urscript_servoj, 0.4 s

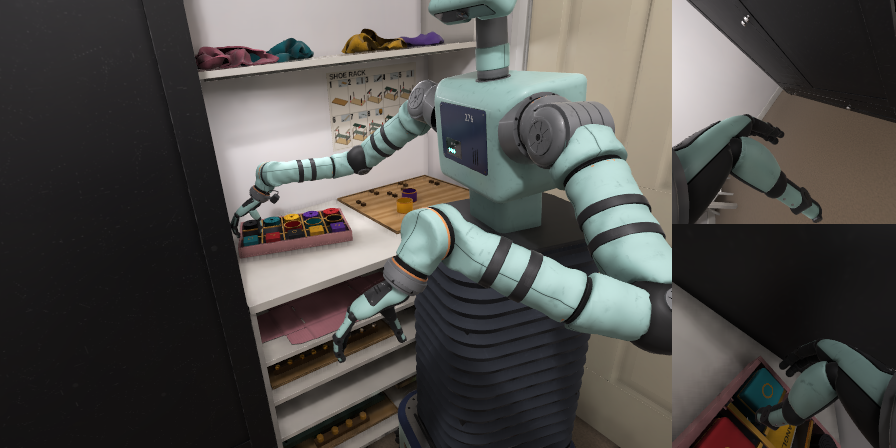R joints 32 46 -12 72 60 -67 26, 588 -429 73, 0 -3 -100, 100 -3 0, 54, tips 13 6 105, 18 73 105, 3 72 106. L joints 10 55 -7 130 68 -98 69, 417 310 163, 0 0 -100, -100 0 0, 81, tips 13 10 103, 18 -89 104, 3 -90 105. Torso joints 269. Base. Camera 554 799 590, -18 -90 -40, -97 24 -9
servoj([0.5639, 0.7981, -0.2159, 1.2502, 1.0459, -1.1678, 0.4509]) # right
rq_move(85) # right
set_thumb([0.013, 0.006, 0.105]) # right
set_index([0.018, 0.073, 0.105]) # right
set_middle([0.003, 0.072, 0.106]) # right
servoj([0.1766, 0.9650, -0.1150, 2.2727, 1.1810, -1.7111, 1.1976]) # left
rq_move(0) # left
set_thumb([0.013, 0.010, 0.103]) # left
set_index([0.018, -0.089, 0.104]) # left
set_middle([0.003, -0.090, 0.105]) # left
set_torso([0.269])
set_base([0.000, 0.000, 0.0000])

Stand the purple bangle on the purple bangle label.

servoj([0.4082, 0.8392, -0.1550, 1.4656, 0.9489, -1.2729, 0.7489]) # right
rq_move(30) # right
set_thumb([0.013, -0.003, 0.105]) # right
set_index([0.018, 0.081, 0.105]) # right
set_middle([0.003, 0.081, 0.106]) # right
servoj([0.1759, 0.9653, -0.1145, 2.2738, 1.1810, -1.7111, 1.1980]) # left
